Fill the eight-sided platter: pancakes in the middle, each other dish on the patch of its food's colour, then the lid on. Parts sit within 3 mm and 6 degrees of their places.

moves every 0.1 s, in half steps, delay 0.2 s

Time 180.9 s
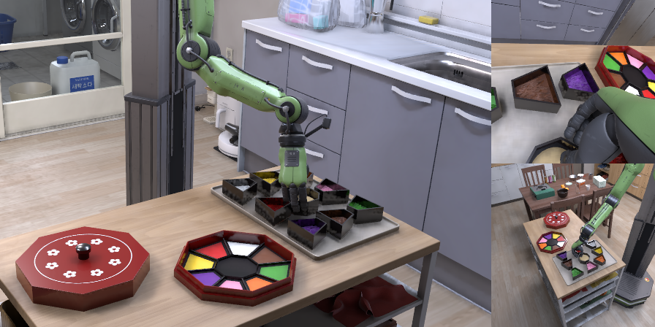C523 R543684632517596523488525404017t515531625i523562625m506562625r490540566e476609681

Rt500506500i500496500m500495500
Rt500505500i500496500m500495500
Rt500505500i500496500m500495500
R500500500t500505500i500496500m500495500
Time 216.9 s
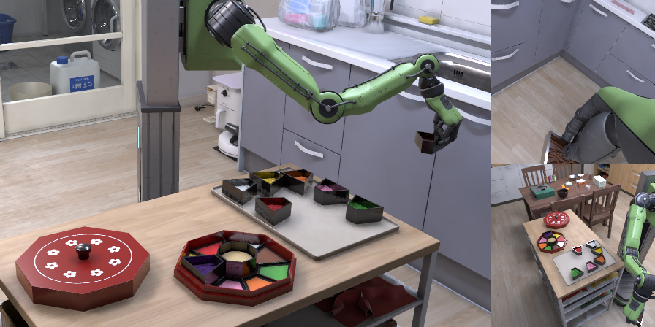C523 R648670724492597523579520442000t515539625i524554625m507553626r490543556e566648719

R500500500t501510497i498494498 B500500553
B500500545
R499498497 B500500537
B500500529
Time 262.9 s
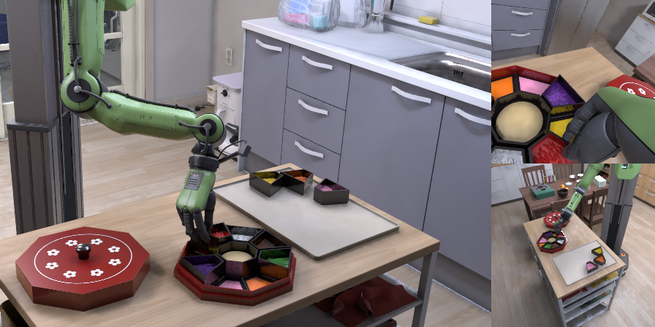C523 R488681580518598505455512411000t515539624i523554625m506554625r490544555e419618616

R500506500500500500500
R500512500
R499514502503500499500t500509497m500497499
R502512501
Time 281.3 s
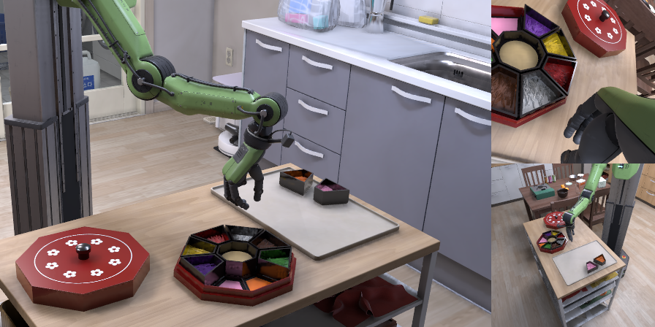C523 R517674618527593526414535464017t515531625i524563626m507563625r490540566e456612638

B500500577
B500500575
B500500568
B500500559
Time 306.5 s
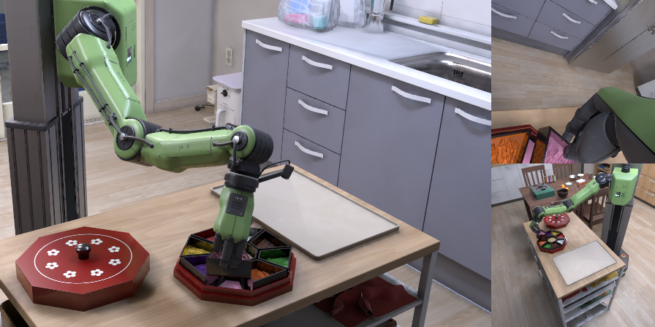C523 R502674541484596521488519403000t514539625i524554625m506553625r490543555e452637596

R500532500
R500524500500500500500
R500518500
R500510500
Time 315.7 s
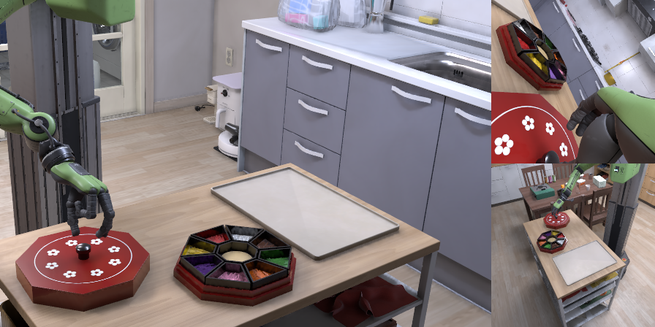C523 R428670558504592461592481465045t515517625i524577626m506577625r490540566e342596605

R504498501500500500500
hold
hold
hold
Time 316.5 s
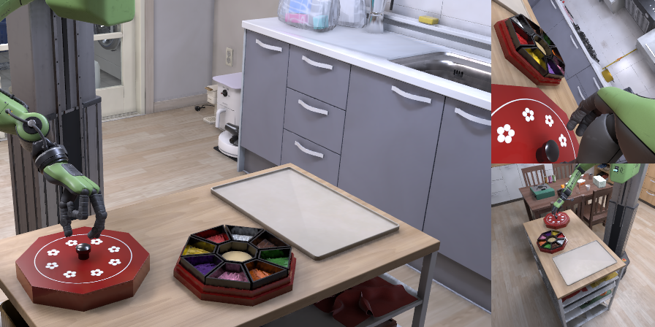C523 R428671558504592461592481465045t515517625i524577626m506577625r490540566e342598607

R501538503
R501532503498500499500
R502518501
hold
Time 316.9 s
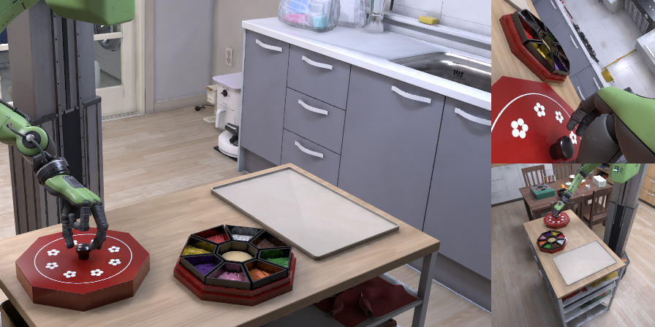C523 R428678559506591459591479465045t515517625i524577626m506577625r490540566e344606614

hold
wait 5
Rt500506500i500494500m500495500
hold
Ri500494500m500495500
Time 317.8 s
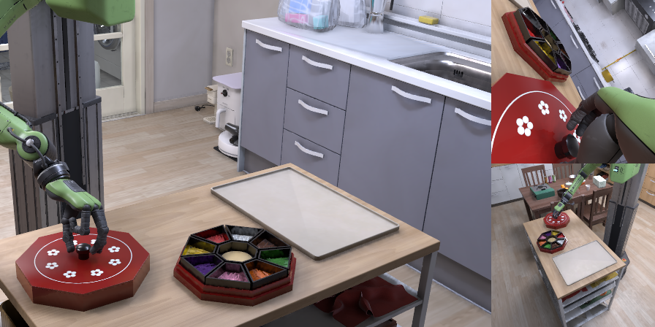C523 R429679559506591459591479465043t515518625i524575626m506576625r490540566e344607614

Rt500505500i500494500m500495500
Rt500504500i500494500m500495500
Rt500505500i500493500m500495500
Rt500505500i500493500m500495500
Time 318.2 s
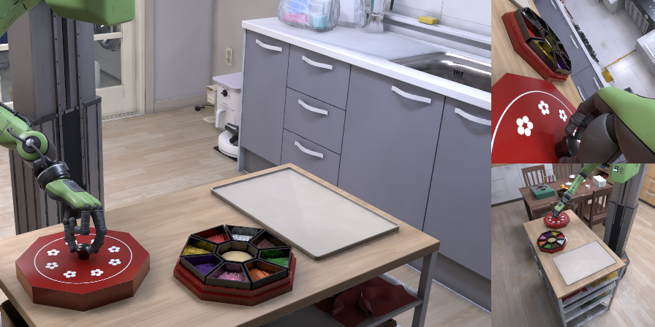C523 R429679559506591459591479465028t515525625i524567626m506568625r490540566e344607614

Rt500500499i500498499m500498500
Rt500505498i499496498m500499499
Rt501510497i499495498m500497498r500500497
Rt501514497i499493498m500496498
Rr500500497
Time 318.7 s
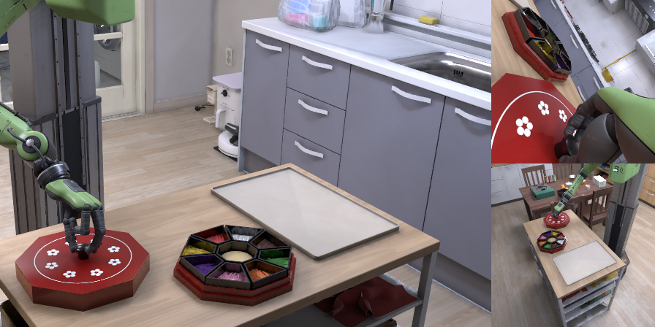C523 R429679559506591459591479465025t515526624i524564625m506566625r490540565e344607614

Rr500500497
hold
Rt501512497r500500497
hold
Rr500501497
R499492502
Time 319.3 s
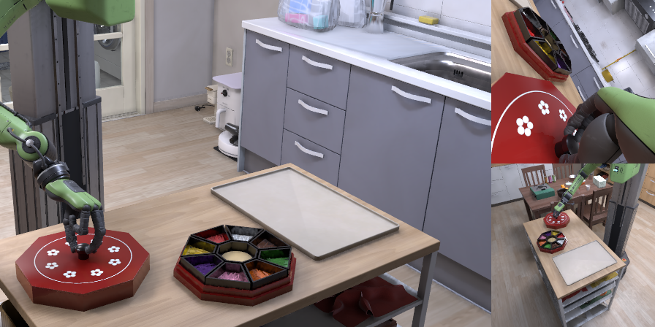C523 R429679559506591459591479465024t515526624i525564625m506566625r490540560e344607614

R499480502
R500464500502500501500i498493498r500501498
R500450500503500503500
R502444501
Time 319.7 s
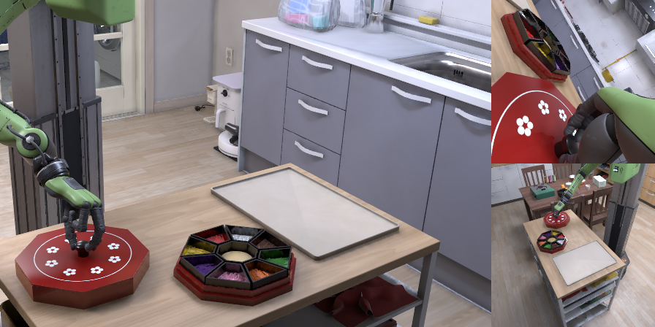C523 R428676559505591460591479465024t515526624i524564625m506566625r490541557e343603611

R502446501503500503500
R502456501503500503500
R502468501501500503500
R502480501501500503500
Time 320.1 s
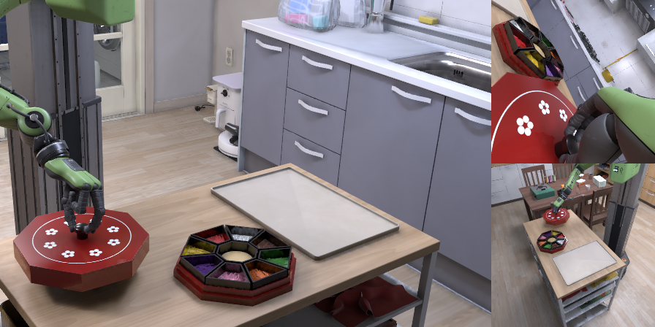C523 R428665559503592462592482465024t515526624i524564625m506566625r490542556e341590602

hold
hold
hold
R508498501496504499500
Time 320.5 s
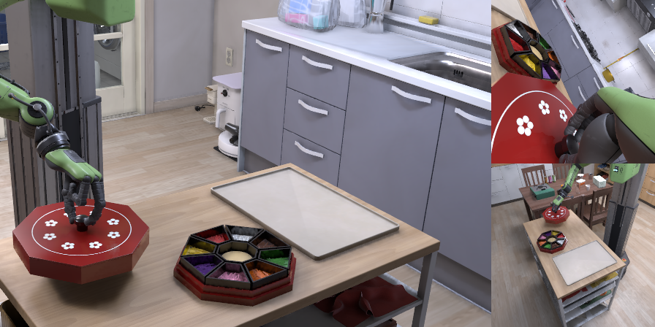C523 R429663559502593462592484465024t515526624i524564625m506566625r490542556e342587599

R519498501495508496500
R535500503493514495500
R554504504493520495500
R580506510495520496500
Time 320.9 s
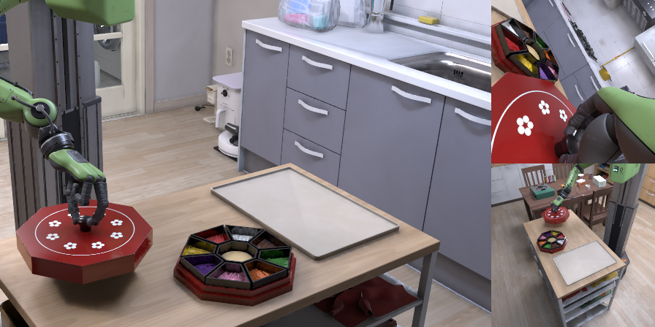C523 R432663559502591459590481460024t515526624i524564625m506566625r490542556e343595604

R601504510499516497500
R620500513
R630498515502498501500
R635496517502492501500
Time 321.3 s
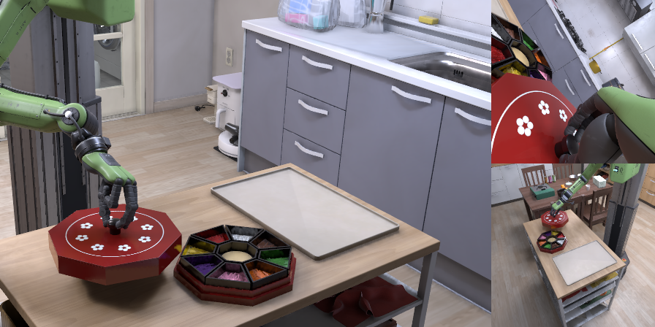C523 R451665560499591458584478450024t515526624i524564625m506566625r490542556e362622619

R633494518502486501500
R632490520500484500500
R629490523500482500500
R625488526498480499500
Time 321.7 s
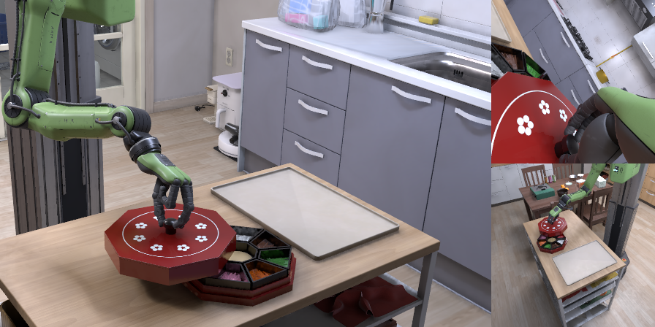C523 R479664564501591459588480457024t515526624i524564625m506566625r490542556e392632626

R616488528498480499500
R587488524498484499500
R558490516498490499500
R526494510
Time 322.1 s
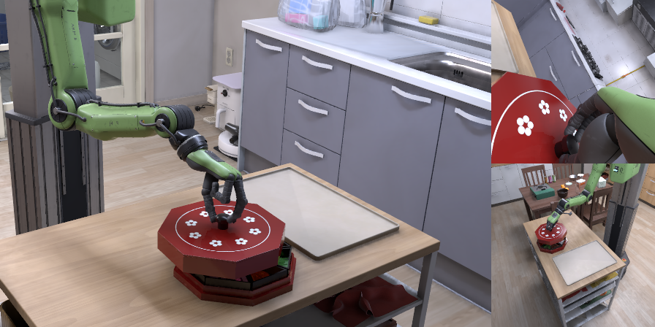C523 R502662568506591459593480469024t515526624i524564625m506566625r490542556e413631630

R509496506500498500500
hold
hold
R500508500501500498500
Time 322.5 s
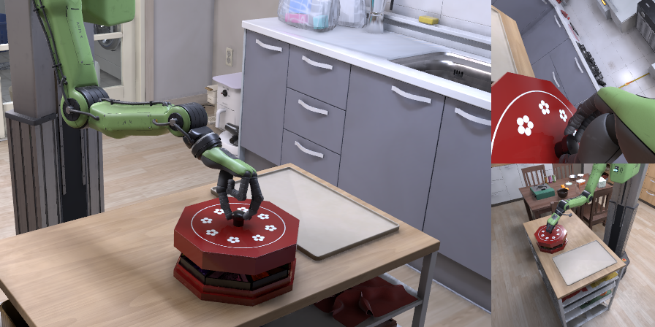C523 R506661569507591459594480472024t515526624i524564625m506566625r490542556e416630630

R500518500
R498530499501500498500
R498536499501500498500
R500536500
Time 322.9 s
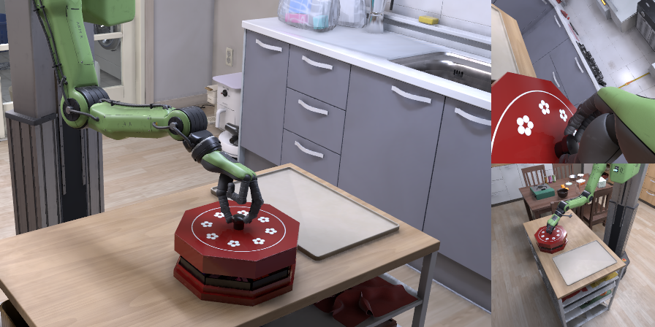C523 R506665569508591459594479472024t515526624i524564625m506566625r490542556e416630631

R500526500
R500512500
R499504502
hold
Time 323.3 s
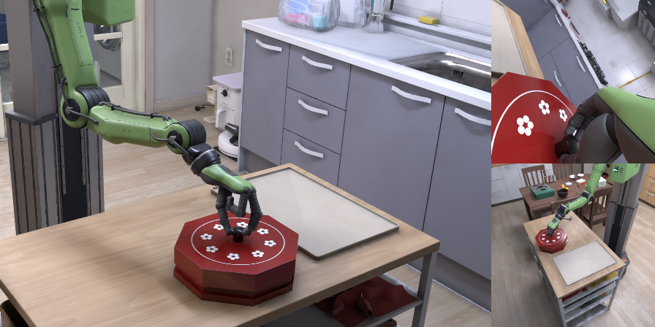C523 R506671569508591460593479472024t515526624i524564625m506566625r490542556e416631631

hold
R500502500
R500508500502502501500
R499512502
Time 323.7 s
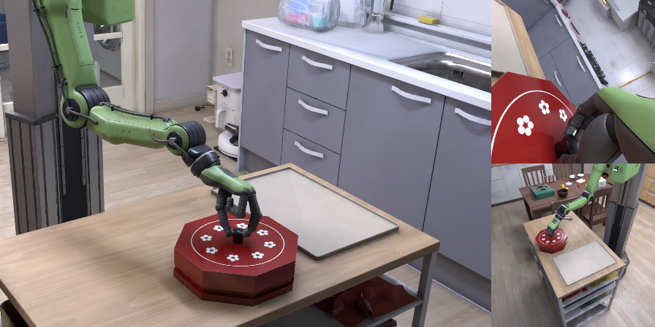C523 R506671569509591460593479472024t515526624i524564625m506566625r490542556e416631631

R499514502
R499512502500500500500
R500510500
R500506500
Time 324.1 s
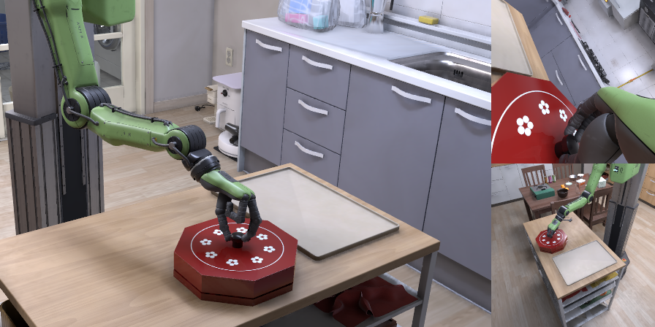C523 R506675569508592461593479471024t515526624i524564625m506566625r490542556e416631631

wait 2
R499502502t500506499i500497499m500498499r500501500
Rt501500500i500499500m500499500r500500499
Rt500498500i500501500m500501500r500499500
R500502500t500497500i500503500m500503500r500499500
Rt500496500i500504500m500504500
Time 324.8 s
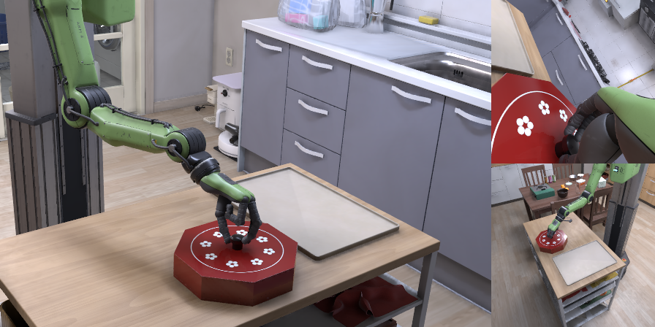C523 R506675569508592461593479471026t515525624i524565626m506567625r490542555e416630631

Rt500493500i500510500m500508500r500500503
Ri500509500m500507500r500499505
Rr500498506
Rt500498500r500499506
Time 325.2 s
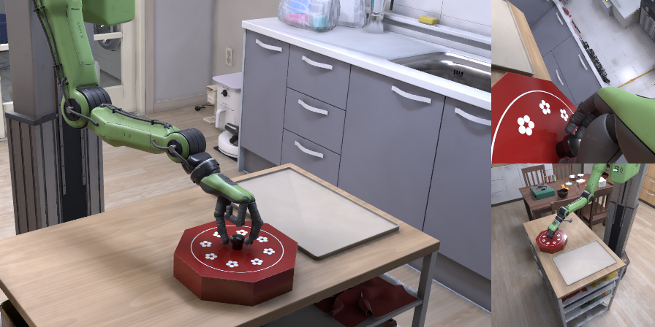C523 R506676569508592461593479471041t515519624i524574626m506574625r490541558e416630631

Rr500500505
Rm500501500
Rr500500502
hold
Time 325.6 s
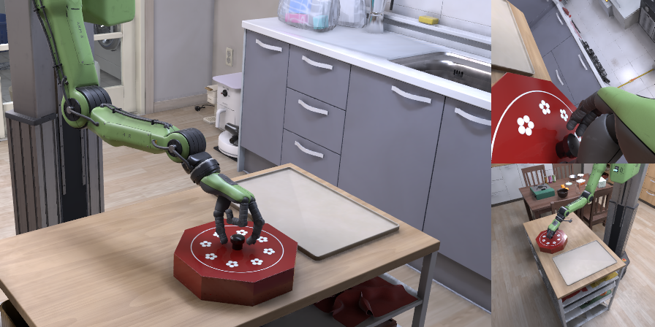C523 R506675569508592461593479471045t515517624i524577626m506577625r490540565e416630631

hold
R500482500t500492500i500508500m500508500
R499464502t500483500i500517500m500516500
R493452506496500499500
R487450512495498496500
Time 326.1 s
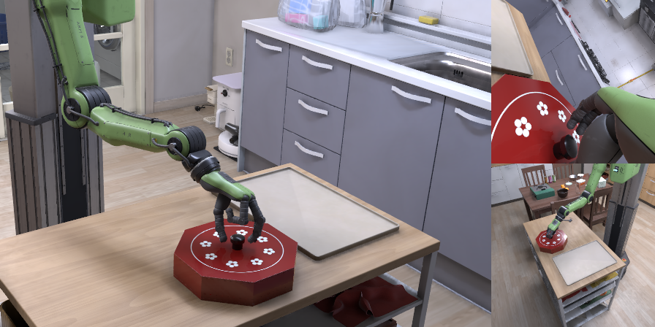C523 R506672569508591460593479471061t515509625i524585626m506585625r490540566e416630631

R476444518492496493500m500503500
R468436526489496489500
R459430533485494488500
R456428534486494486500
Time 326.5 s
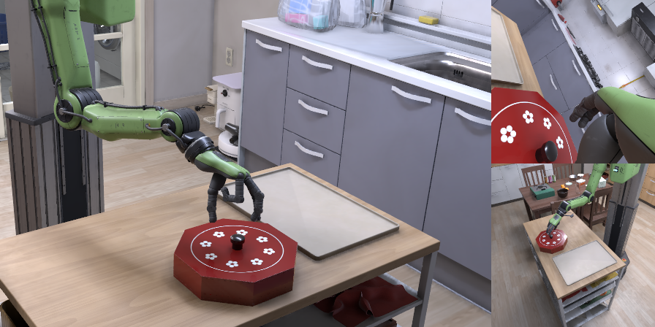C523 R501660573513589456593473474078t515500624i524593626m506593625r490540566e409633634

R463440528487494489500
R477458519492496493500
R490480509
hold
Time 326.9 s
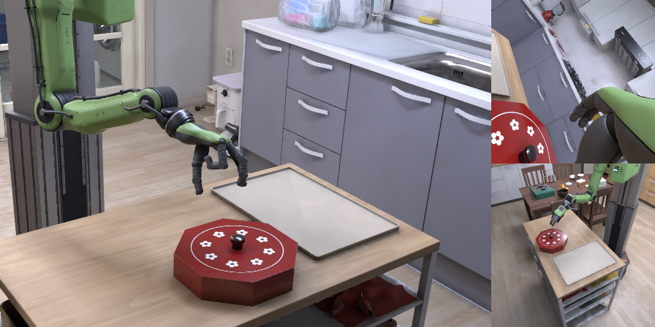C523 R494648578522583449591464480079t515500624i524593626m506593625r490540566e398635637

R500500500500500500500
R500500500
hold
hold
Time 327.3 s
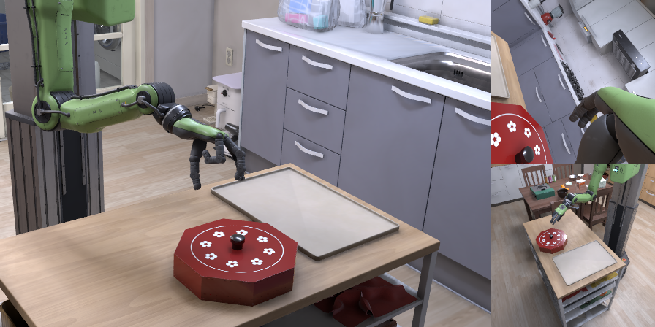C523 R494647579522583449591463481079t515500624i524593626m506593625r490540566e397635637

hold
hold
hold
hold
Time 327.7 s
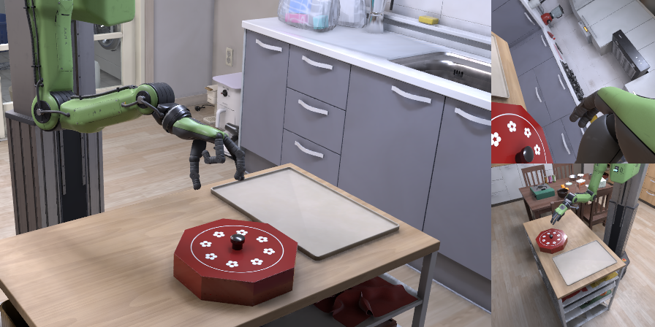C523 R494647579522583449591463481079t515500624i524593626m506593625r490540566e397635637

hold
hold
hold
hold
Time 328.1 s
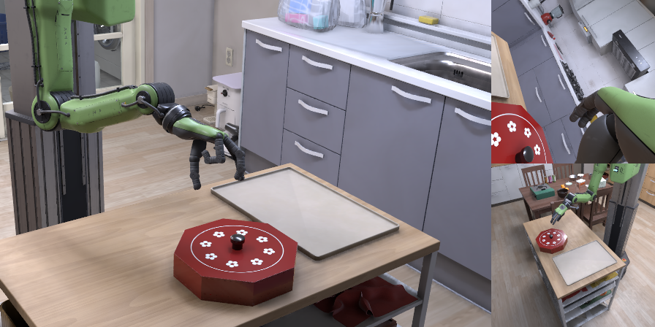C523 R494647579522583449591463481079t515500624i524593626m506593625r490540566e398635637

done
